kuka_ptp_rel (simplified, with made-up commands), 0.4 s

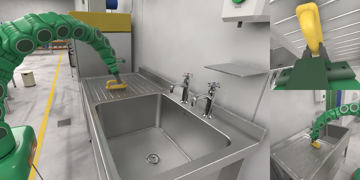R joints -58 13 19 16 -47 20 -124, 702 366 352, 33 -4 -94, 13 99 0, 26. Camera 406 -640 704, 36 85 -37, 92 -39 0

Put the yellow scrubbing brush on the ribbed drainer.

PTP_REL {A1 -2.43, A2 -0.15, A3 1.83, A4 -0.36, A5 -2.70, A6 0.28, A7 0.02}
GRIP(0.0)
